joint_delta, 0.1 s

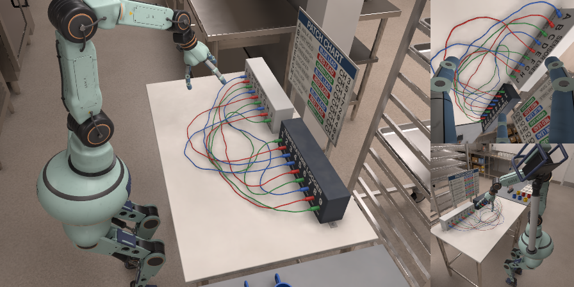R joints -25 -11 117 -21 44 36, 400 133 246, 43 0 -90, 90 0 43, 142, tips 0 -82 147, 71 41 147, -71 41 147. Torso joints 222. Base. Camera 131 -1050 1037, 18 71 -68, 97 -24 0

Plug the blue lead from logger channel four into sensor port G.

done
